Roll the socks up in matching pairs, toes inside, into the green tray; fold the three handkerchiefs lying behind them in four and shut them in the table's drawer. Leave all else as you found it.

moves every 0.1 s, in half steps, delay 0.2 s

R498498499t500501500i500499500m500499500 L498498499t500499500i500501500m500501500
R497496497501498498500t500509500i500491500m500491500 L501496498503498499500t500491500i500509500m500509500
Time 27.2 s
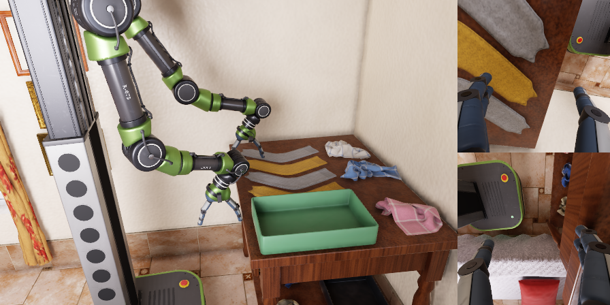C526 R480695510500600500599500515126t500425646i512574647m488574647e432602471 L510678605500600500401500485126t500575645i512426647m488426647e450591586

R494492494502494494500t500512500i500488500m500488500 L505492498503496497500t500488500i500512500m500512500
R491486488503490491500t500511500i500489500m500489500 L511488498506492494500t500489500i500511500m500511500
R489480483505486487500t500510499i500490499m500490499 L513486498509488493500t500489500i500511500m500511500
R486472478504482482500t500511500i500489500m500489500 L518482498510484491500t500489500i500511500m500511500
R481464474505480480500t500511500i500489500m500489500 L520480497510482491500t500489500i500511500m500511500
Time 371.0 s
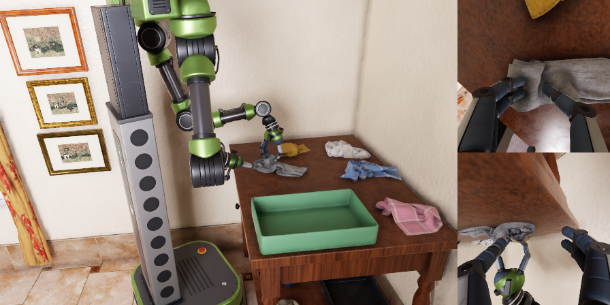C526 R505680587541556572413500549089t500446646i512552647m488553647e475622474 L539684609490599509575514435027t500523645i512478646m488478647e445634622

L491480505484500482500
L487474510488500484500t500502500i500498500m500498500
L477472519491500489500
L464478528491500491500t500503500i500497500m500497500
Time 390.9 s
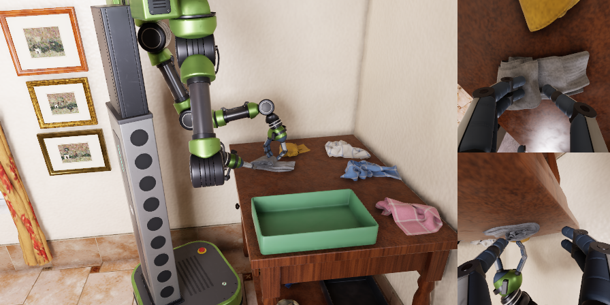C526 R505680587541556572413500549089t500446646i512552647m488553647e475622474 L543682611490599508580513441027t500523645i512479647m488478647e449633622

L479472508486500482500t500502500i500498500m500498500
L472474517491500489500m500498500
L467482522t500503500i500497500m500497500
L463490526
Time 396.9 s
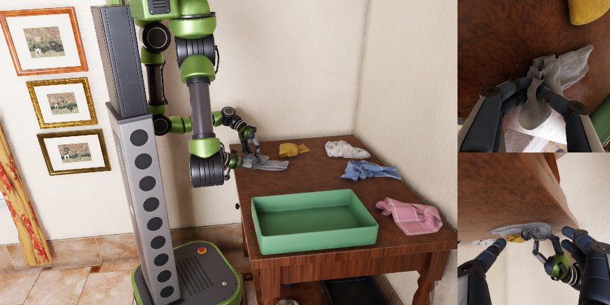C526 R505680587541556572413500549089t500446646i512552647m488553647e475622474 L520687624532590472567457439003t500510642i512489644m488490644e411637620

L483488508518506518500
L496486502518502518500
L500486498518498520500i500520490
L504484497518498518500m500520491
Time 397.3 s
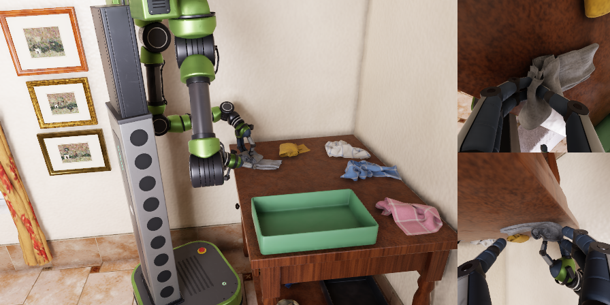C526 R505680587541556572413500549089t500446646i512552647m488553647e475622474 L514686627522595478567469433003t500509642i512489645m488490644e410637619

L505484495518496518500
L507484495520496519500
L507484495520496519500t500476486
L509484495518496518500
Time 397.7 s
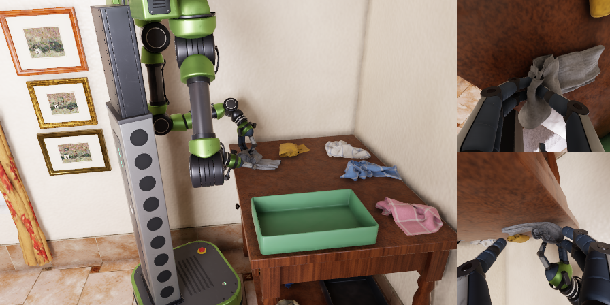C526 R505680587541556572413500549089t500446646i512552647m488553647e475622474 L515684627512599488571483431003t500509642i512489645m488490645e413637621

L509486493518496518500m500520490
L509486493518496520500
L511486491518496520500
L511486491518496520500
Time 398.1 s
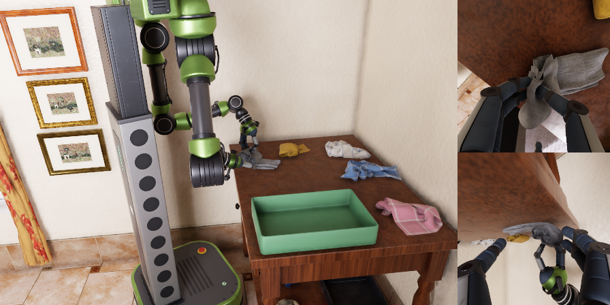C526 R505680587541556572413500549089t500446646i512552647m488553647e475622474 L516682626502600498573497432003t500509642i512489645m488490645e417637623

L513488490518496520500
L513488490518496518500
L513490490518496518500
L513490490518496518500
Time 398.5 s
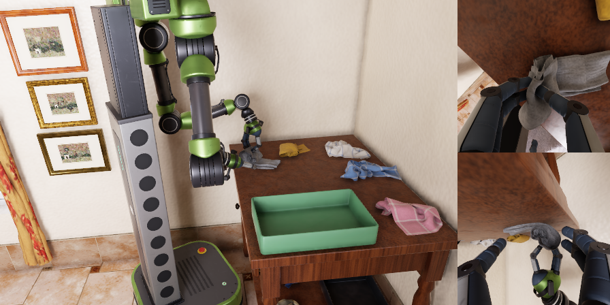C526 R505680587541556572413500549089t500446646i512552647m488553647e475622474 L518680625491599508574512434002t500509642i512489645m488490645e424637624

L515490490516496520500
L515492490516496520500
L516492488516496520500
L516494488518496520500
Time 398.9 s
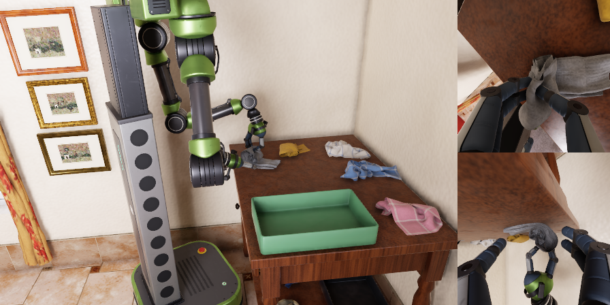C526 R505680587541556572413500549089t500446646i512552647m488553647e475622474 L520678624481597517573525437002t500509642i512489645m488490645e432637624

L518494488518494520500
L518494488516494520500
L520494488516494520500
L518496488516496520500
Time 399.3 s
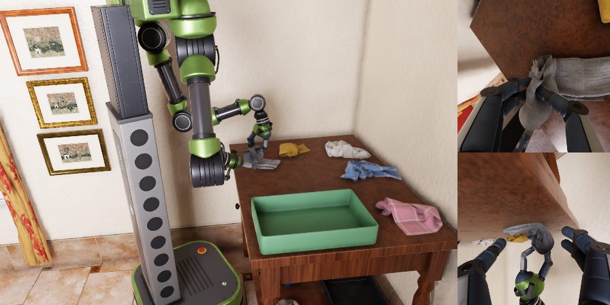C526 R505680587541556572413500549089t500446646i512552647m488553647e475622474 L522678622470592525571539442002t500509642i512489645m488490645e441635623

L518498488516496520500
L518500486516496520500
L520500486516496520500
L520500486516494520500i500521490
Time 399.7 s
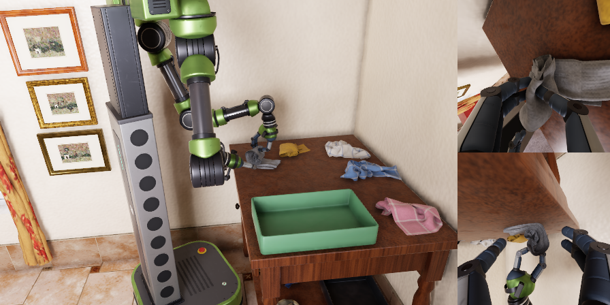C526 R506680587541556572413500549089t500446646i512552647m488553647e475622474 L525677621459586531568551447002t500509642i512489645m488490645e450632621

L520500486516494520500
L520502486516494520500
L522502487516496520500
L522504487516496520500
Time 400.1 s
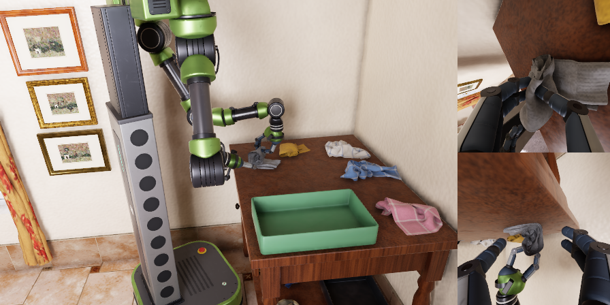C526 R505680587541556572413500549089t500446646i512552647m488553647e475622474 L528677618449578537563563454002t500508642i512489645m488490645e459629618

L524504485514496520500
L524506485514494520500
L526508485514494520500
L524510485514496520500
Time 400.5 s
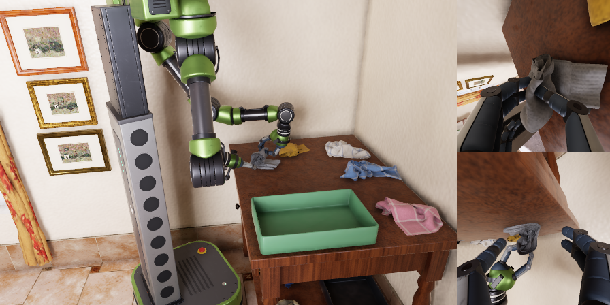C526 R506680587541556572413500549089t500446646i512552647m488553647e475622474 L532678616440568541556573461002t500508642i512489646m488490645e469623615

L522508487510496515500
L515506490508498513500
hold
hold
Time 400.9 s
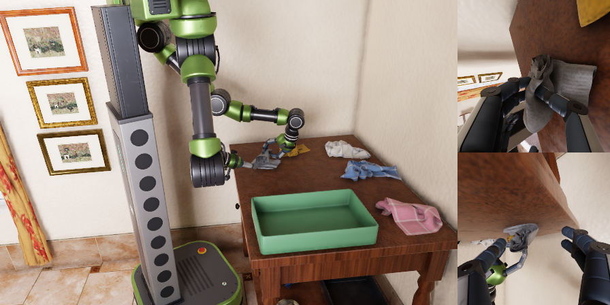C526 R506680587541556572413499549089t500446646i512552647m488553647e475622474 L536679614432558544549581468002t500508642i512489646m488489645e481614612

L500500500
hold
hold
hold
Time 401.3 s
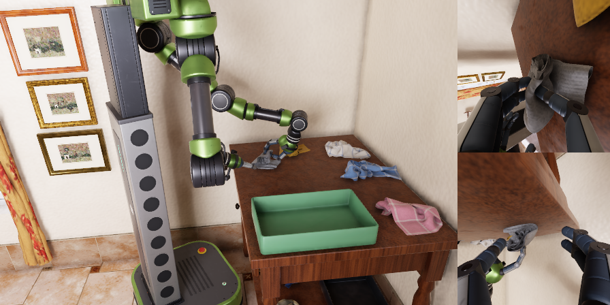C526 R505680587541556572413500549089t500446646i512552647m488553647e475622474 L537680613430556545547583470002t500508642i512489646m488489645e486609610

hold
L509504495495494491500
L517510490490488483500
L526512487485488474500
L526508485482492470500
L520502488478496463500t500484492i500516493m500515493
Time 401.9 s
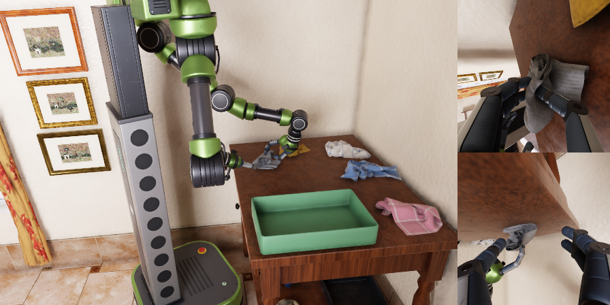C526 R506680587541556572413499549089t500446646i512552647m488553647e475622474 L538680613431559542550581469002t500508642i512489646m488489645e486609611

L509494493477498461500t500497499i500505498m500504498
L500492498478500463500t500506503i500497501m500497501
L498492502482500468500t500508503i500496501m500496501
L496496502485500472500t500508503i500496501m500496501
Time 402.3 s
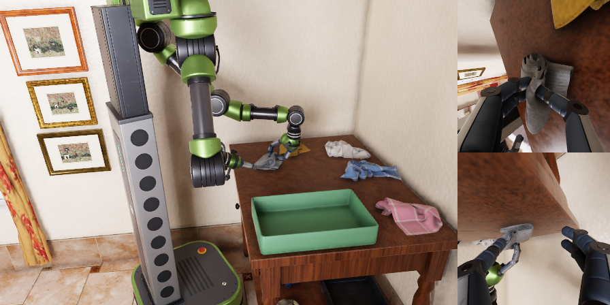C526 R506680587541556572413499549089t500446646i512552647m488553647e475622474 L542682610442574533565567463003t500509642i512489646m488489645e479616613

L498498502487500474500t500506502i500497501m500496501
L498500500485500472500t500502500i500499500m500498500
L500500500482500468500t500501500i500498500m500498500
L500500500480500465500
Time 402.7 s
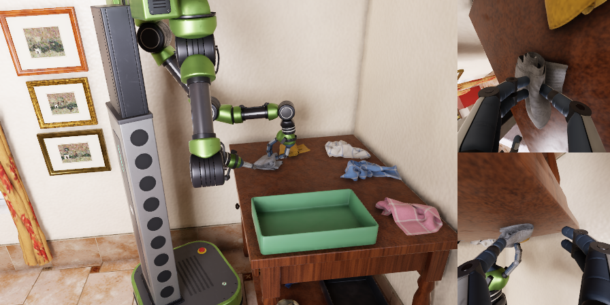C526 R505680587541556572413499549089t500446646i512552647m488553647e475622474 L542682610455586525575552458016t500518646i512485647m488485646e469623616

L500498500482500468500t500502500i500496500m500497500
L500498500484500470500i500497500
L500498498483500472500t500504500i500496500m500496500
L500498498485500474500i500497500
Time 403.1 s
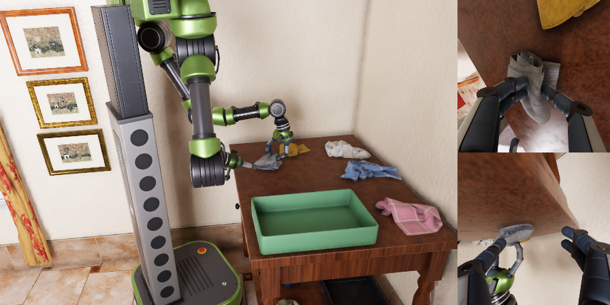C526 R505680587541556572413499549089t500446646i512552647m488553647e475622474 L543682610471594517582534454019t500519646i512483647m488483646e459629619

L500496498487500478500m500497500
L500496498492500485500
L500498500495500491500
hold
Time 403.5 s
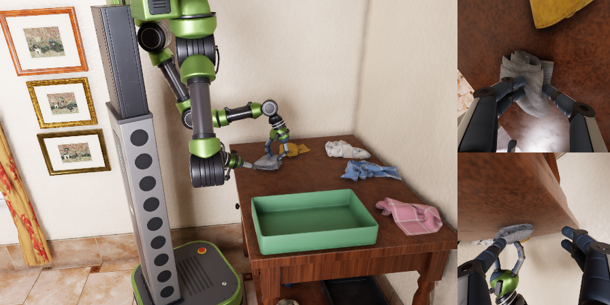C526 R505680587541556572413499549089t500446646i512552647m488553647e475622474 L544682609484598509586518452026t500522646i512479647m488479646e452632621

hold
hold
hold
hold
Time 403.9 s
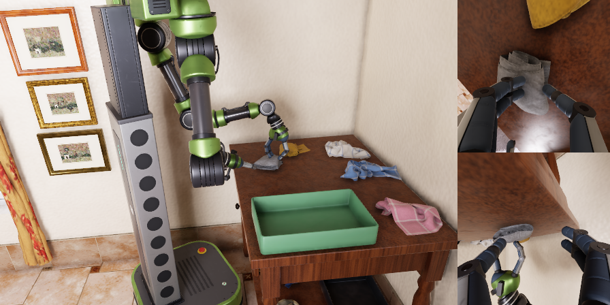C526 R505680587541556572413499549089t500446646i512552647m488553647e475622474 L544682609488599507586514451027t500523646i512479647m488478646e450632621

L498494500493500489500t500501500i500499500
L498486500489500478500
L496474502487500476500
L494462503490500483500t500504500i500496500m500496500
L495462511t500506500i500494500m500494500
L497464522498502498500
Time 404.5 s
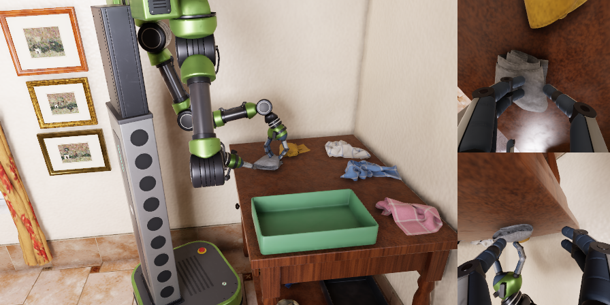C526 R506680587541556572413499549089t500446646i512552647m488553647e475622474 L545680609496600502587505451028t500523646i512478647m488478646e446634622

L502464534500506500500
L504458547502508502500
L503452557502510502500
L504450565503510504500
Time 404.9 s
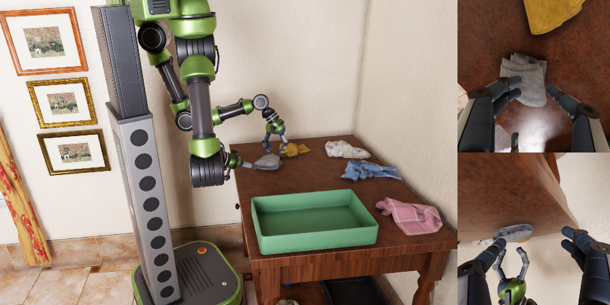C526 R505680587541556572413499549089t500446646i512552647m488553647e475622474 L544675612499600500587501450039t500529646i512472647m488473646e445634623

L503450571503510504500
Rt500495500i500505500m500505500 L505454575503510504500
R504494502496500502500t500491500i500510500m500509500 L505456575504510502500
R510488503492500503500 L505462577504510502500
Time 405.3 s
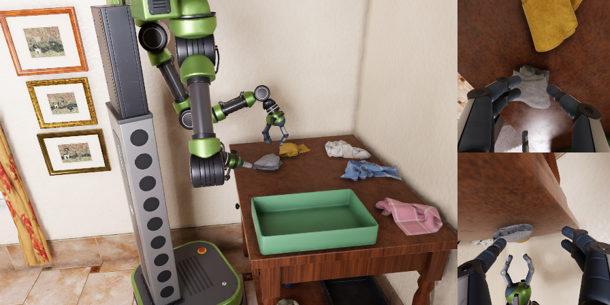C526 R505680587541556572413500549089t500446646i512552647m488553647e475622474 L545667621498600502584503446040t500529646i512472647m488472646e448633625

R517480506485500504500 L505464577506510501500
R521474507481500508500 L504466579506508501500
R527470509477502509500 L502468581506508499500
R533468510474502511500 L504468581506508499500
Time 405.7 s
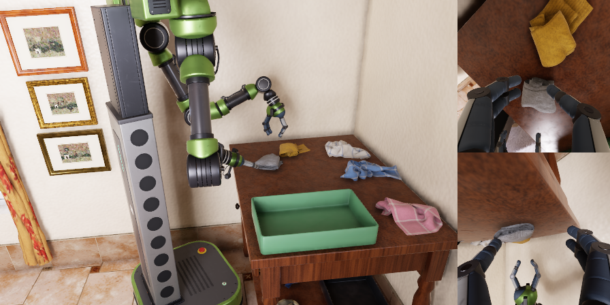C526 R507679587540559570413500549106t500438646i512562647m488561647e472623474 L547661633496600504581505441040t500529646i512472647m488472646e453631629

R535470512472502511500 L504472583506508499500
R537472515472502511500 L504474583506508499500
R537476515470502512500 L504478581506508499500
R537480515470502512500 L503482577
